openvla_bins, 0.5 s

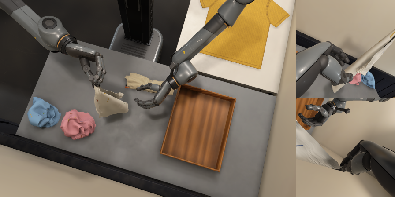R -170 -52 709, 21 97 -10, 98 -21 4, 0, tips 14 43 124, 24 51 125, 6 51 126, -13 48 121. L -38 -16 927, -95 -3 32, 10 -97 20, 32, tips 17 -23 124, 26 -71 125, 6 -72 125, -15 -71 121. Base. Camera 1165, 0 -20 -98

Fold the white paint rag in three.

128 128 128 128 128 128 0 128 128 128 128 128 128 128 128 128 128 128 128 123 115 129 127 116 85 85 128 128 128 128 128 128 128 128 128 128 128 128 128 128 128
